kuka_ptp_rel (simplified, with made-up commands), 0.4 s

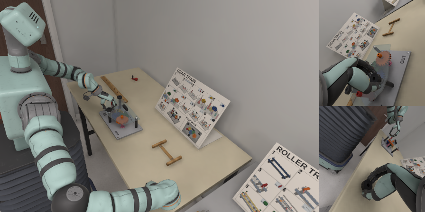R joints -8 80 -3 83 147 -87 -74, 319 -514 20, 0 0 -100, 22 98 0, 27, tips 13 19 104, 20 59 106, 6 59 105. L joints 56 32 -59 132 69 -121 105, 375 10 106, 2 1 -100, -91 42 -1, 21, tips 13 -22 104, 20 -56 105, 4 -57 105. Torso joints 237. Base. Camera 48 -869 807, 50 64 -59, 82 -57 7

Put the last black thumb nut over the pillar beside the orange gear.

R: PTP_REL {A1 1.02, A2 -0.79, A3 -0.85, A4 -0.81, A5 -0.60, A6 -0.17, A7 -0.21}
R: GRIP(24.8)
R: SET_thumb({thumb_x 0.1, thumb_y 1.2, thumb_z -0.5})
R: SET_index({index_x -0.4, index_y -1.8, index_z -0.2})
R: SET_middle({middle_x 0.0, middle_y -3.7, middle_z -0.3})
L: PTP_REL {A1 -0.46, A2 -0.04, A3 -0.24, A4 -0.44, A5 -0.90, A6 0.89, A7 -0.67}
L: GRIP(6.6)
